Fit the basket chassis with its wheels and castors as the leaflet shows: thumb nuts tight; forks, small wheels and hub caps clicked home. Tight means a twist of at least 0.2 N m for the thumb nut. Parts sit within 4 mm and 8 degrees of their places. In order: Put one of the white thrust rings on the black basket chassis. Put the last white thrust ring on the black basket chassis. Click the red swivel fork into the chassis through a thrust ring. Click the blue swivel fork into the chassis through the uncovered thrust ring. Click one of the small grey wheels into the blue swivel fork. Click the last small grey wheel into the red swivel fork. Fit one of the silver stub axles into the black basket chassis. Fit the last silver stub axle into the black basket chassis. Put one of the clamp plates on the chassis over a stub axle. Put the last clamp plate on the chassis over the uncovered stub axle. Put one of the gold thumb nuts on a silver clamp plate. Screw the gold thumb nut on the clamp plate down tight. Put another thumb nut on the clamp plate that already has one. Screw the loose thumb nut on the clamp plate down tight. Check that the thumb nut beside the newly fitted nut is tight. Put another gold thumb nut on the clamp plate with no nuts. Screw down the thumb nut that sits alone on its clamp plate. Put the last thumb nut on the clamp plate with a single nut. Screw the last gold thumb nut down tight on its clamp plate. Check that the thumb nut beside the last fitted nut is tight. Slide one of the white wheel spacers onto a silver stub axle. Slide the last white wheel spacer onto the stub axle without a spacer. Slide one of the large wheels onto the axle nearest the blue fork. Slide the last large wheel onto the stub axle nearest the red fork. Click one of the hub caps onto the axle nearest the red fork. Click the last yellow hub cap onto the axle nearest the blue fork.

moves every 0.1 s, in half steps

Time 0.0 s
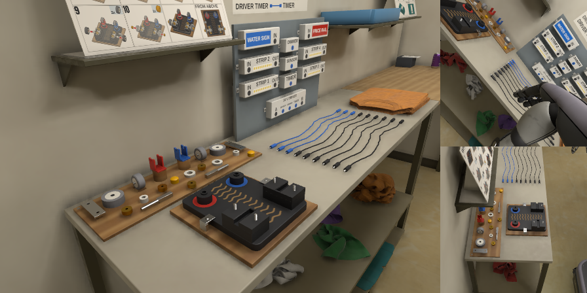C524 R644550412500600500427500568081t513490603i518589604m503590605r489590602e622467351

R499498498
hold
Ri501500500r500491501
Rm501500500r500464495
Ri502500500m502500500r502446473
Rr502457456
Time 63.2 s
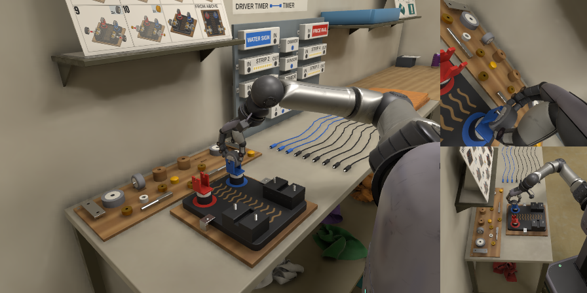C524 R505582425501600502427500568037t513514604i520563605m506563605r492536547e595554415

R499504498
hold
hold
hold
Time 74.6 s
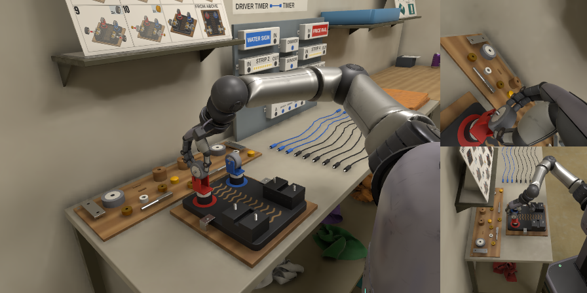C524 R484578405502600501427500569036t513515604i520563605m505563605r492536547e570538418

hold
hold
R499510498
R501520497
R501526497
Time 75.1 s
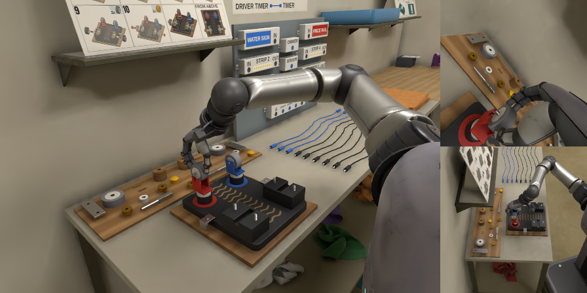C524 R484579405502600501427500569036t513515604i520563605m505563605r492536547e570538418

R502526499
R500518500
hold
R499504498
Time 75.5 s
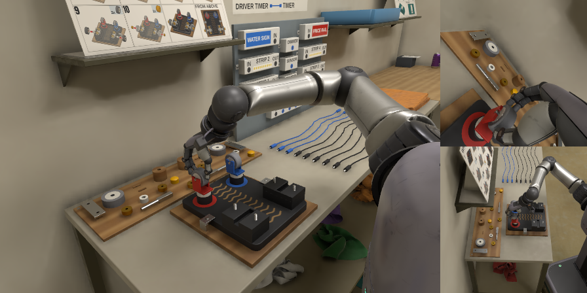C524 R484582405502600501427500569036t513514604i520562605m505562605r492536547e571539419

hold
hold
hold
R499506498t503528492i498485497m500487496
R499514498t504534488i497482495m499484494
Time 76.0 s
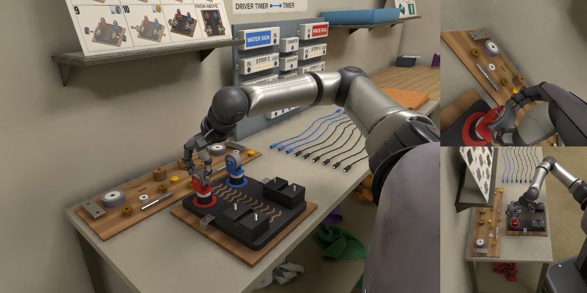C524 R484583405502600501427500569036t513514604i520562605m506562605r492536547e571539419

R499520498t504535488m499483494
R499526498t504536487i498482495
R500526500
hold
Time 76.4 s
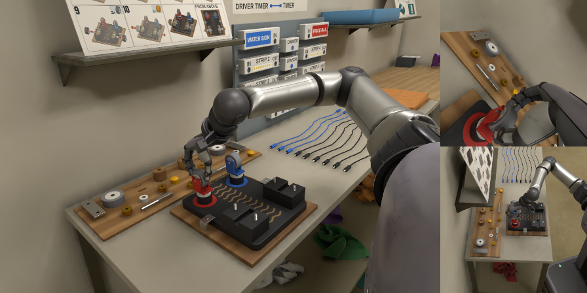C524 R484583405500600502427499569035t513514604i519562605m505562605r492536547e571540419

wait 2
R500516500
R500508500
R500500500
R500492500
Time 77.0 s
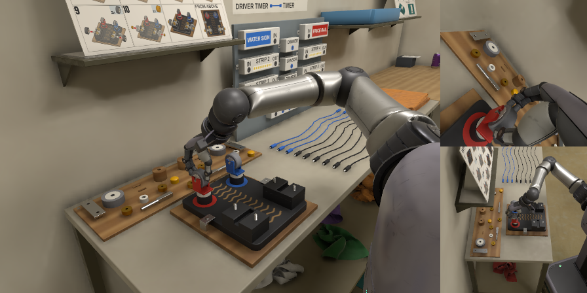C524 R484583405501600502427500569035t513514604i519562605m505562605r492536547e571540419

R500492500
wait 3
Rt502528492i499486497m500488496
Rt500510499i500495500m500496499
Rt500499500i500501500m500501500
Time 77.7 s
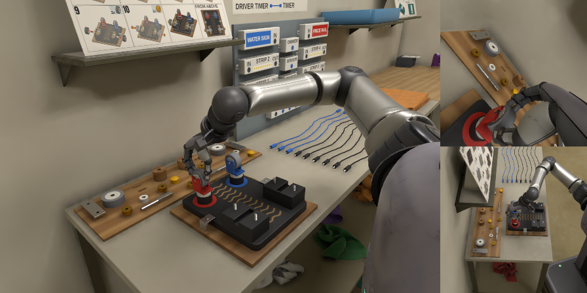C524 R484583405502600501427501568035t513514604i519562605m506562605r492536547e571539419

Rt500498500i500502500m500502500
Rt500498500i499503500m500503500
Rt500497500i500505500m500504500
Rt500493500i500508500m500508500r500499504
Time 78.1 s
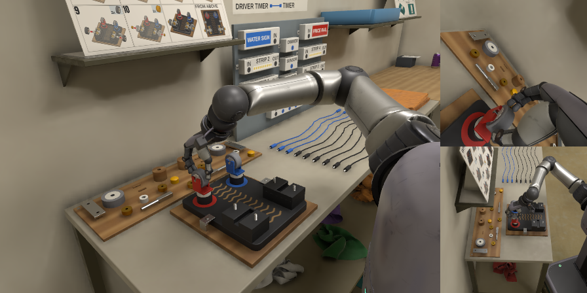C524 R484582405502600501427500569041t514511605i519565606m506564605r492536547e571539419

Rt499495500
Rr500500505
Rt499500500r500499505
R501492497
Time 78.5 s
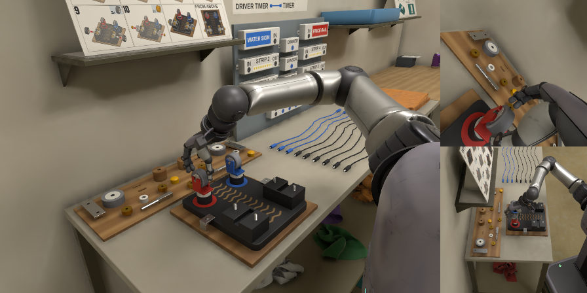C524 R484582405502600501427500569053t513506605i519572606m506571605r492535553e571539419

R499460498
R499428498r500500501
R498430497e496486498
R499454496
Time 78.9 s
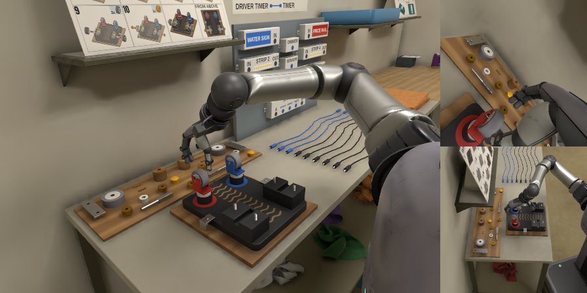C524 R484574405502600501427500569053t512506605i519572606m506572605r492534555e571537418

hold
hold
hold
hold
B499501500
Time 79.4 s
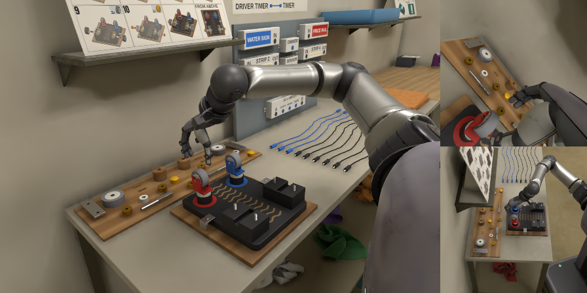C524 R484572405502600501427501569053t512506605i519572606m506572605r492534555e570537418

B492506499
R501498497 B480515497
B468523495
B461528493
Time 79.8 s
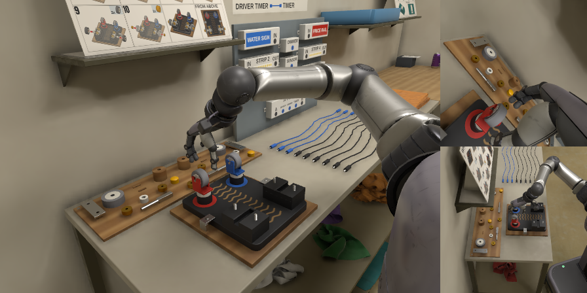C524 R489572398502600501428501569053t512507605i519572606m506572605r492534555e576537410

B461529493
B468524495
B481514497
hold
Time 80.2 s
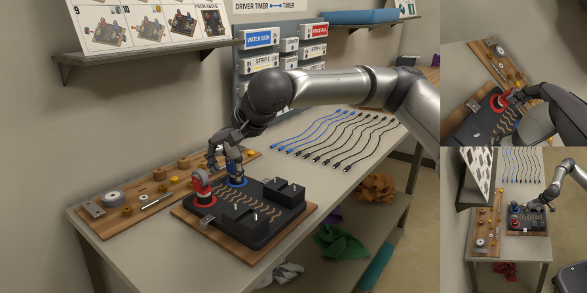C524 R500571383501600502429500570053t512506605i519572606m506572605r492534555e586537396

hold
hold
hold
hold
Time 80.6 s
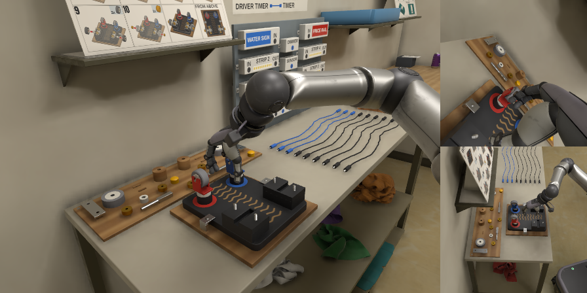C524 R500572385502600501429501570053t512506605i519572606m506572605r492534555e586537396

hold
hold
R494494523t500502500i500498500m500498500
R488492549t500506500i500497500m500497500
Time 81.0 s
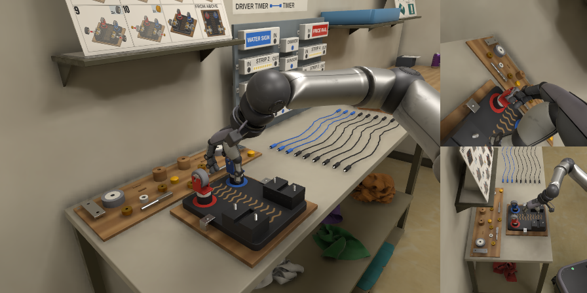C524 R500572385502600501429501570053t512507605i519572606m506572605r492534555e586537396

R482500580t500502500
R478514600t500504500i500496500m500495500
R476526613499498503500t500504500i500496500
R475532619i500495500m500495500
